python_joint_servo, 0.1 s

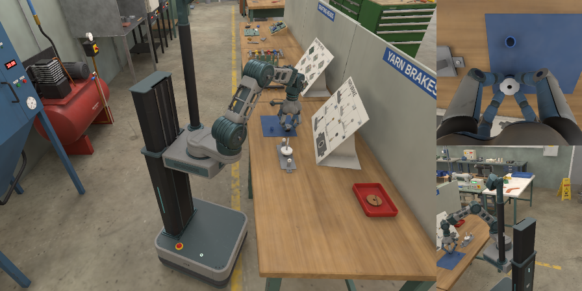R joints 14 -79 31 88 0 60 -1, 404 352 44, 0 0 -100, 41 91 0, 36, tips 0 -27 157, 28 0 157, 0 28 157, -27 0 157. Torso joints 579. Base. Camera 561 -870 827, -34 72 -61, 92 40 -4
arm.servo_j([0.250, -1.382, 0.546, 1.542, -0.005, 1.053, -0.016])
arm.gripper.move(0.036)
arm.move_thumb(0.000, -0.027, 0.157)
arm.move_index(0.028, 0.000, 0.157)
arm.move_middle(0.000, 0.028, 0.157)
arm.move_ring(-0.027, 0.000, 0.157)
torso.move(0.579)
base.move(0.000, 0.000, 0.000)

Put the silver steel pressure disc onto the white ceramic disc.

arm.servo_j([0.247, -1.382, 0.495, 1.537, 0.008, 1.100, -0.024])
arm.gripper.move(0.021)
arm.move_thumb(0.000, -0.021, 0.155)
arm.move_index(0.018, 0.000, 0.154)
arm.move_middle(0.000, 0.018, 0.154)
arm.move_ring(-0.019, 0.000, 0.154)
